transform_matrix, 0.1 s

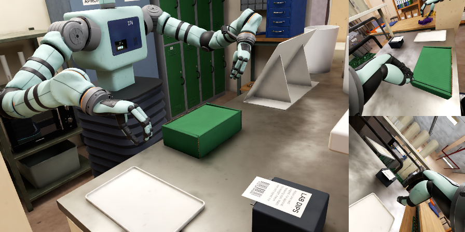R 500 -477 186, 47 2 -88, 88 3 47, 27, tips 13 20 104, 18 59 105, 3 59 105. L 525 15 194, -37 -19 -91, -59 80 7, 0, tips 13 -33 105, 18 -44 106, 4 -45 105. Base. Camera 861 -873 456, -52 76 -39, 85 52 -9
right matrix: -0.042 0.882 0.470 0.500 0.999 0.034 0.024 -0.477 0.005 0.470 -0.882 0.186; gripper: 0.027; thumb: 0.013 0.020 0.104; index: 0.018 0.059 0.105; middle: 0.003 0.059 0.105
left matrix: -0.719 -0.590 -0.367 0.525 -0.565 0.804 -0.187 0.015 0.405 0.073 -0.911 0.194; gripper: 0.000; thumb: 0.013 -0.033 0.105; index: 0.018 -0.044 0.106; middle: 0.004 -0.045 0.105
base: 0.000 0.000 0.000

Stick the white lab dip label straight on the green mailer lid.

right matrix: -0.020 0.882 0.471 0.499 1.000 0.018 0.009 -0.481 -0.001 0.471 -0.882 0.186; gripper: 0.026
left matrix: -0.719 -0.590 -0.367 0.525 -0.565 0.804 -0.186 0.015 0.405 0.074 -0.911 0.193; thumb: 0.015 -0.048 0.099; index: 0.017 -0.032 0.101; middle: 0.004 -0.040 0.102
